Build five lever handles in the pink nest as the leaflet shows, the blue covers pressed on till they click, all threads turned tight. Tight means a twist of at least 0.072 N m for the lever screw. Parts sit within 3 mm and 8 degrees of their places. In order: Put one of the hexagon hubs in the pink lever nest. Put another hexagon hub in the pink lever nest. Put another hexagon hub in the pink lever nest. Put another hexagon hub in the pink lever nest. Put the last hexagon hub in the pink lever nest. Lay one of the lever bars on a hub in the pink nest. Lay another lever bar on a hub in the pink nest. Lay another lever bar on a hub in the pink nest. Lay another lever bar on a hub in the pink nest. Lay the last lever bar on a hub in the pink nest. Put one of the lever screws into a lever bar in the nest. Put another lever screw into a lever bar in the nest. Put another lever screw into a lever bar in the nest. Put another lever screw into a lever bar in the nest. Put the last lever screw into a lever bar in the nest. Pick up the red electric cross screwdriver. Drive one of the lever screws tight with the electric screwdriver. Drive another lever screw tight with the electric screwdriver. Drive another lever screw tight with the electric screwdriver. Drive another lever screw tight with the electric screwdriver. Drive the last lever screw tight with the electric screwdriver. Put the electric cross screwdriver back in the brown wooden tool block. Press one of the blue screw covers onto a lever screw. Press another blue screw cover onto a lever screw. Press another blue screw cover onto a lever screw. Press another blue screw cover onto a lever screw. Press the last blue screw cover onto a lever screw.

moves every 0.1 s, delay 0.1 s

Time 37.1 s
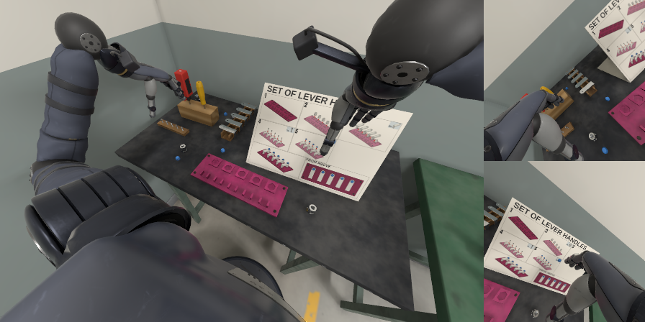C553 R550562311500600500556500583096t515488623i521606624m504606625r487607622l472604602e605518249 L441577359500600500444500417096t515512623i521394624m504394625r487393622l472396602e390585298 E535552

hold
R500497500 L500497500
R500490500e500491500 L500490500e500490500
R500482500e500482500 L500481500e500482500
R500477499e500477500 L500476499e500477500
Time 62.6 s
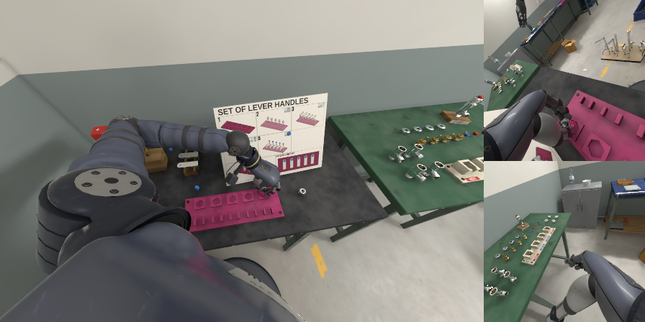C553 R708586256475573563597517519096t515488623i521606624m504606625r487607622l472604602e629574186 L521634313500600502405500531013t515469624i523444625m506438625r490457556l478458551e419581330 E535552

L500505500
L499505500
L499505500
L500504500
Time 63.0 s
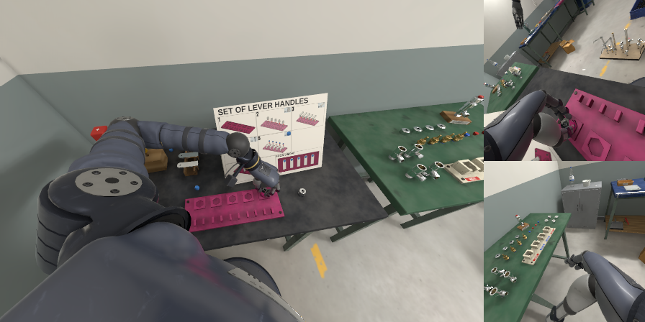C553 R708586256475573563597517519096t515488623i521606624m504606625r487607622l472604602e629574186 L521635313501600503406500533013t515469624i524443625m506438625r490457556l478458551e419582330 E535552

L500504500
hold
hold
L500499500t500485495
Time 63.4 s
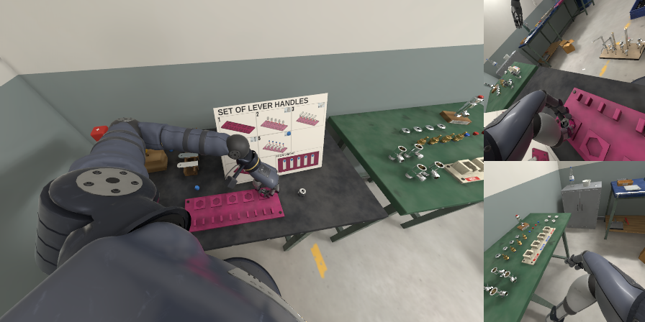C553 R708586256475573563597517519096t515488623i521606624m504606625r487607622l472604602e629575186 L521637314501600503406500533013t515469624i524443625m506438625r490457556l478458551e419582330 E535552

Lt500493498i499503499m500504499
L500499500t500501500i500499500m500499500
L500498500t500502500i500498500m500498500
Lt500502500i500497500m500497500
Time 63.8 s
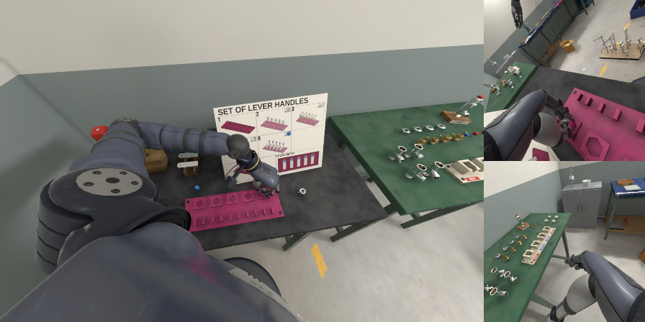C553 R708586256475573563597517519096t515488623i521606624m504606625r487607622l472604602e629575186 L521637314501600503406500533015t515470624i524442626m506437625r490457556l478458551e419582330 E535552

L500498500t500503500i500496500m500496500
L500495500t500508500i500487500m500491500r500501502l500501501
L499492500t500516500i500480500m500484500r500502506l501502505
L499490500i500482500m500487500r500501504l500502504
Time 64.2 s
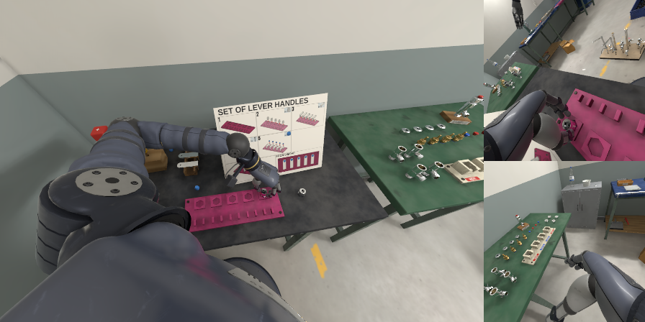C553 R708586256475573563597517519096t515488623i521606624m504606625r487607622l472604602e629575186 L521635314501600503406500533029t515476625i524433626m506429625r490458557l478459551e419582330 E535552

L500491499m500493500r500503504l501502504
L500494499t500503500r500502504l501501504
L500498500
Ll500500503
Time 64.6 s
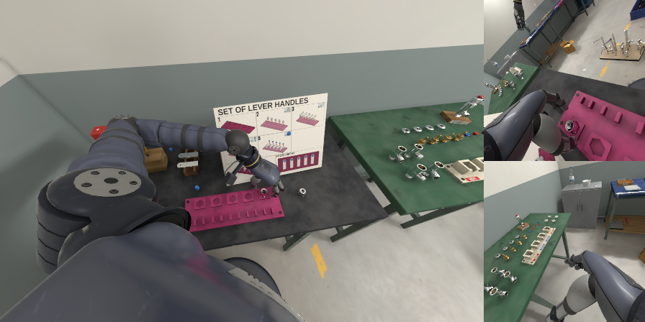C553 R708586256475573563597517519096t515488623i521606624m504606625r487607622l472604602e629575186 L520632313501600503406500533053t515488624i524419626m506419625r490461563l479461557e419581330 E535552

Lr500500502
Ll500500501
Lr500499501e500507497
Lr500499501e499517492
Le500522489
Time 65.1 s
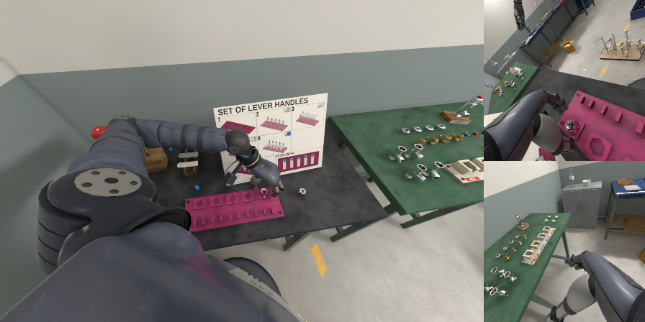C553 R708586256475573563597517519096t515488623i521606624m504606625r487607622l472604602e629575186 L520632314501600503406500533053t515488625i524419626m506419625r490461565l479461559e419582330 E535552

L500500500e500523489
Le502525488
Le503526486
Le504526485
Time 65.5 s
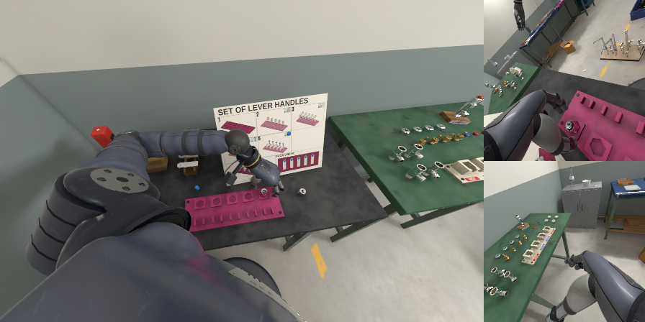C553 R708586256475573563597517519096t515488623i521606624m504606625r487607622l472604602e629575186 L521632314501600503406500533053t515488625i524419626m506419625r490460566l479461559e419592325 E535552

Le505527483
Le506526483
hold
hold
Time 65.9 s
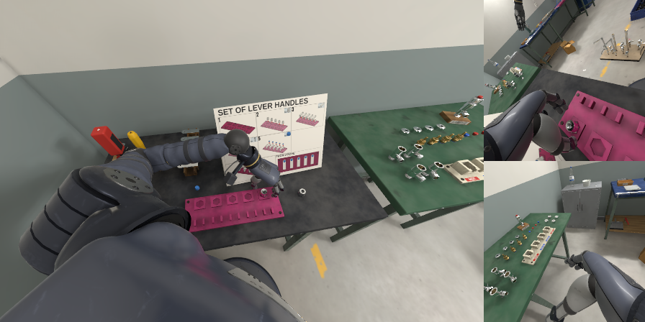C553 R708586256475573563597517519096t515488623i521606624m504606625r487607622l472604602e629575186 L521632314501600503405500533053t515488625i524419626m506419625r490460566l479461559e421603318 E535552

hold
L497494501501499500500
L492487503
L482479508501499499500
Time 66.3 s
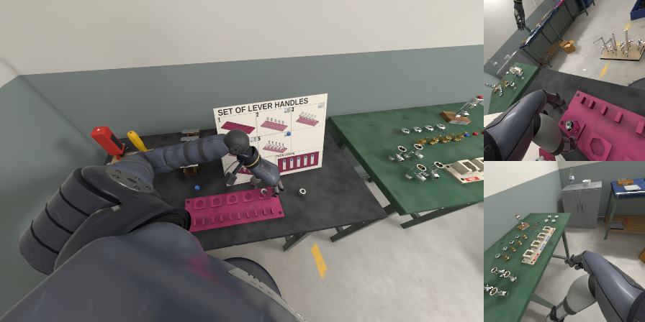C553 R708586256475573563597517519096t515488623i521606624m504606625r487607622l472604602e629575185 L520632314501600504405500532053t515488625i524419626m506419625r490460566l479461559e421604318 E535552

L472473513501498499500
L462469517e461463498
L456469519501499500500e456453493
L465476516501499500500
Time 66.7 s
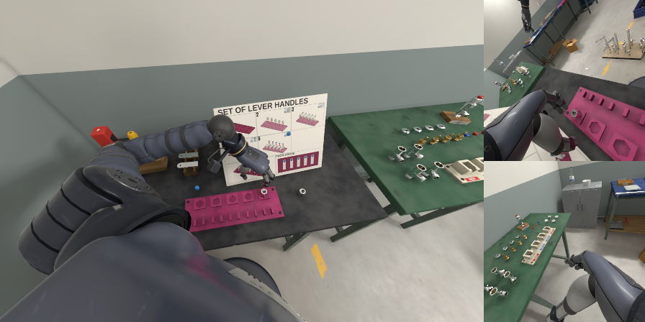C553 R708586256475573563597517519096t515488623i521606624m504606625r487607622l472604602e629575186 L509620319502600505405500530053t515488625i524419626m506419625r490460566l479461559e409592318 E535552

L477485511501499500500
L483491509501499500500
L484492509501499500500
L484491507e483449494
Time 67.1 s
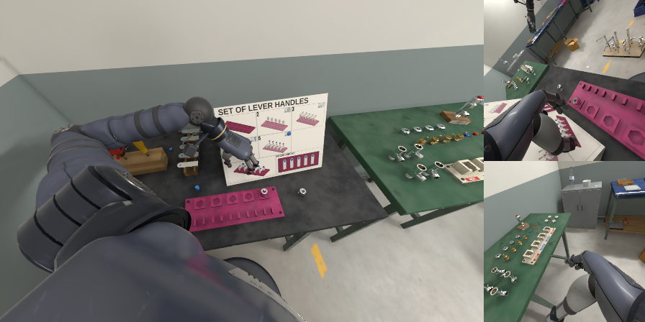C553 R708586257475573563597517519096t515488623i521606624m504606625r487607622l472604602e629575186 L497612324503600508404500529053t515488625i524419626m506419625r490460566l479461559e397575315 E535552

Re500500500 L484491507e489421496
L478489511501498500500e493403488
L469486517503496499500e495415474
L462483521503494499500
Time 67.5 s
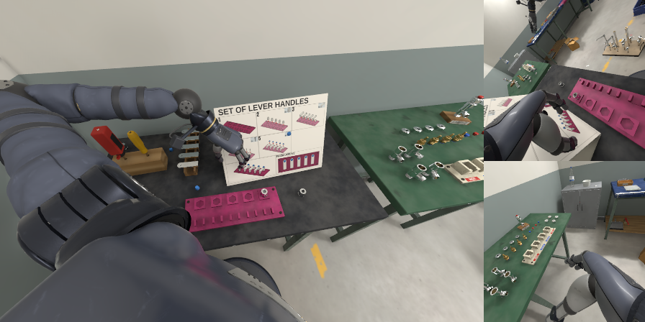C553 R708586256475573563597517519096t515488623i521606624m504606625r487607622l472604602e629575185 L489609328502600508404500528053t515488625i524419626m506419625r490460566l479461559e392544311 E535552

L455483523503493499500
L449483526503492499500
L445485528503490500500
L445488528503489500500e492488466
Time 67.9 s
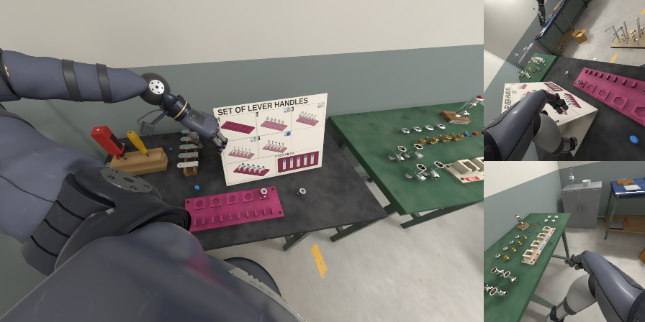C553 R708586256475573563597517519096t515488623i521606624m504606625r487607622l472604602e629575186 L470601338503599514402501518053t515488625i524419626m506419625r490460566l479461559e387525294 E535552

L445491528504488501500e494491471
L445493528504487501500e495495476
L444495528504485501500e494501480
L443498528504485501500e492509483
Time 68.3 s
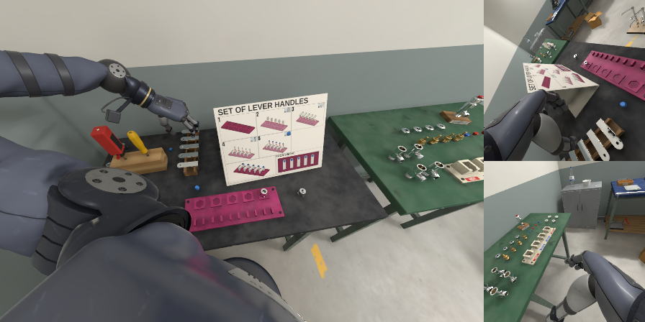C553 R708586257475573563597517519096t515488623i521606624m504606625r487607622l472604602e629575186 L446597350501598520400501500053t515488625i524419626m506419625r490460566l479461559e384521281 E535552

L443500527504485501500
L444502526503484501500
L444504525503484502500e494514495
L444506524504485502500e494516498
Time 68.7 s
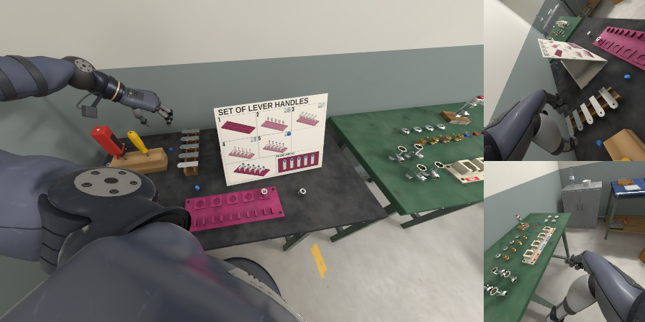C553 R708586256475573563597517519096t515488623i521606624m504606625r487607622l472604602e629575186 L422596362495597524403501477053t515488625i524419626m506419625r490460566l479461559e381525275 E535552

L444509522503486502500e496513501
L444512521503487502500e498510506
L444515519503488502500e496518506
L445518517503489502500e496522507
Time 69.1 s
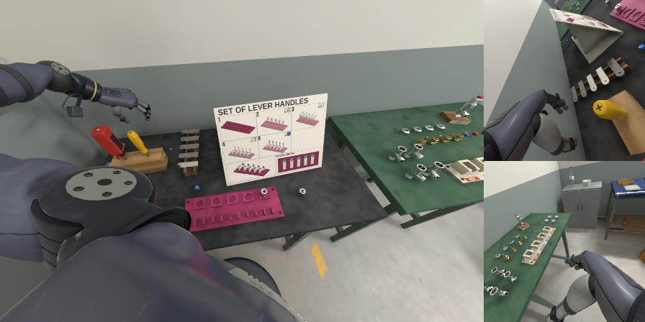C553 R708586256475573563597517519096t515488623i521606624m504606625r487607622l472604602e629575186 L397600371488596527410501457053t515488625i524419626m506419625r490460566l479461559e379531276 E535552

L447523513502490502500e497523509
L450529509502491502500e497527509
L457534505502492502500e498526507
L465537501501494501500e499528507
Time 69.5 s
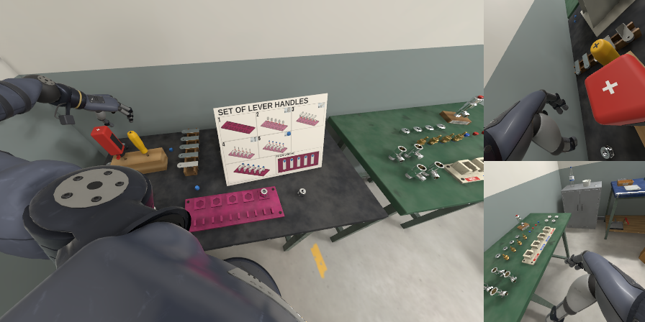C553 R708586256475573563597517519096t515488623i521606624m504606625r487607622l472604602e629575186 L373610377482594527418501443053t515488625i524419626m506419625r490460566l479461559e377542279 E535552

L473538497500495501500e499529504
Re500500500 L481538495500496501500e500528502
L489531494
L495520495500499501500
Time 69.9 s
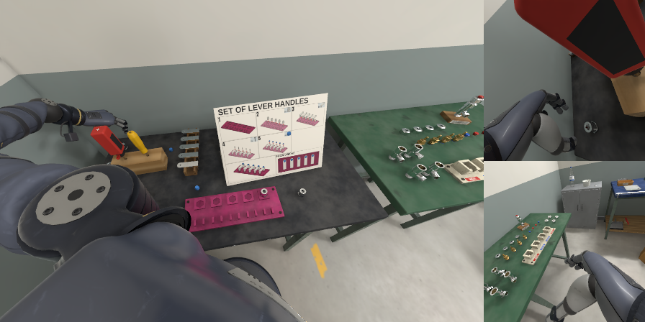C553 R708586256475573563597517519096t515488623i521606624m504606625r487607622l472604602e629574186 L361626376479594526422500437053t515488625i524419626m506419625r490460566l479461559e377555281 E535552

L498509498
L500503499
hold
hold
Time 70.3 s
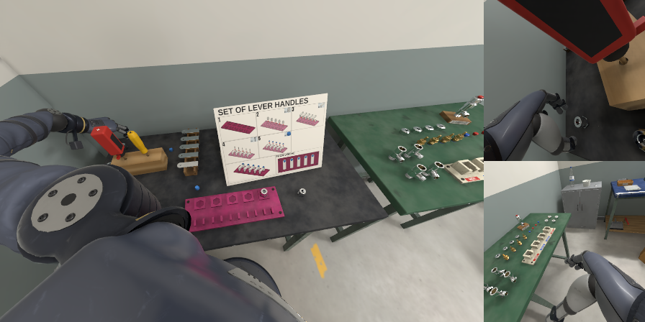C553 R708586256475573563597517519096t515488623i521606624m504606625r487607622l472604602e629575186 L359632375478594526423500436053t515488625i524419626m506419625r490460566l479461559e377557282 E535552

L500502499t500497500i500503500m500503500
L501505498t500495500i500505500m500505500
L501509498i500505500m500505500
L501513498t500495500i500506500m500505500
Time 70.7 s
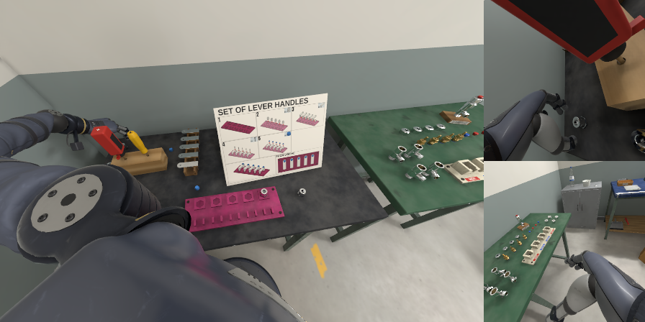C553 R708586256475573563597517519096t515488623i521606624m504606625r487607622l472604602e629575186 L360633374478594526423500436048t515485625i524421626m506422625r490460566l479461559e377558281 E535552

L500514499t500496500i500506500m500505500e501513499
L500513499t500496500i500506500m500505500
L500510499t500496500i500506500m500505500
L500507499t500495500i500506500m500505500
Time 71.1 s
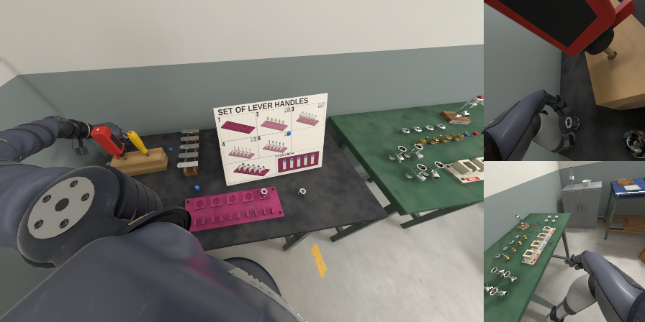C553 R708586256475573563597517519096t515488623i521606624m504606625r487607622l472604602e629575186 L360638374478594526423500436036t515480625i524429626m506428625r490460566l479461559e377562281 E535552

Lt500495500i500506500m500505500e500507500
L500501500t500495500i500506500m500505500
Lt500495500i500506500m500505500
Lt500494500i500506500m500505500
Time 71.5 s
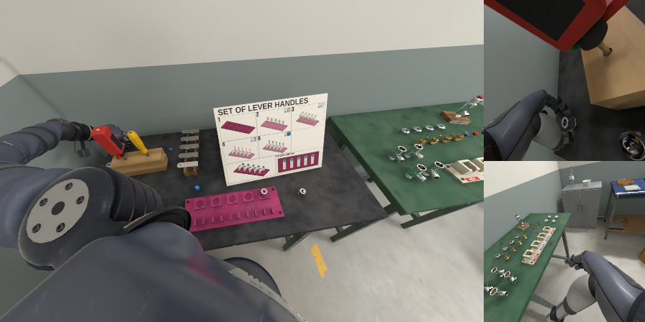C553 R708586256475573563597517519096t515488623i521606624m504606625r487607622l472604602e629575186 L360640374478594526423500436024t515475625i524436626m506434625r490460566l479461559e378564281 E535552

L500500500t500494500i500507500m500505500
Lt500499499i500502499m500501499
Lt500492497i499504498m500503498r500500499l500500499
Lt501485495i498506497m500506497r500500497l501500497
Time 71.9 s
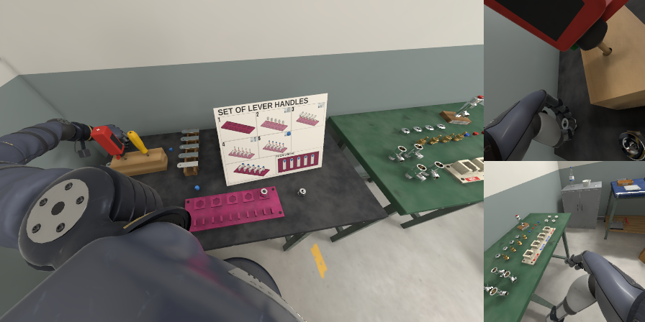C553 R708586256475573563597517519096t515488623i521606624m504606625r487607622l472604602e629575186 L360640374478594526423500436017t515472625i524441626m506438626r490460566l479461559e378564281 E535552

Lt502481494i498508497m500508497
Lt502483495r500500497
L500498500i499508497r500500497l501500497
L500493500m499509496
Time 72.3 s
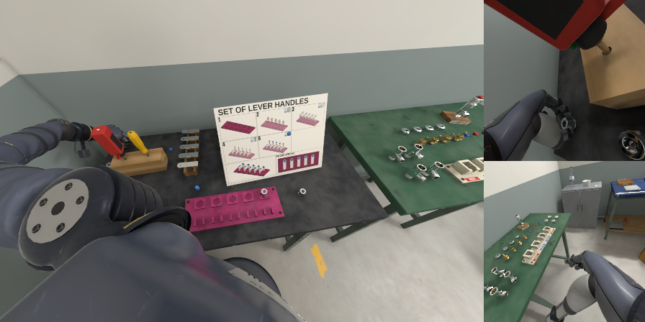C553 R708586256475573563597517519096t515488623i521606624m504606625r487607622l472604602e629575186 L360641374478594526423500436014t515469624i524441625m507438625r490460563l479461557e378564281 E535552

L501485500r500500497
L502472499500501500500r500500497l500500498
L505460498500503499500
L512450495500504499500
